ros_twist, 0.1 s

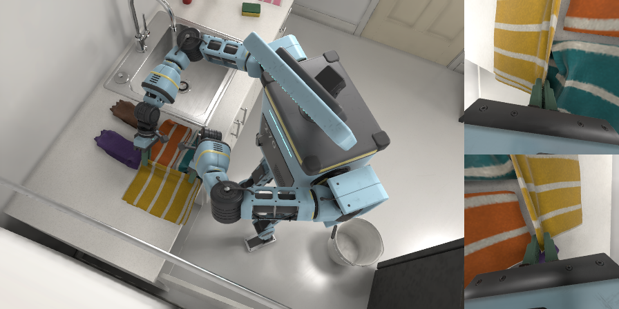R 512 -201 941, 27 49 -83, 57 61 55, 11. L 364 -77 931, 44 30 -85, -58 -63 -52, 2. Base. Camera 465 394 2173, -21 -38 -90, -94 34 7

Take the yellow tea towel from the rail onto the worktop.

right_twist: {linear: {x: -0.007, y: -0.006, z: 0.005}, angular: {x: 0.00, y: 0.00, z: 0.00}}
right_gripper: {position: 0.009}
left_twist: {linear: {x: -0.007, y: -0.007, z: 0.010}, angular: {x: 0.00, y: 0.00, z: 0.00}}
left_gripper: {position: 0.017}
cmd_vel: {linear: {x: 0.000, y: 0.000}, angular: {z: 0.00}}
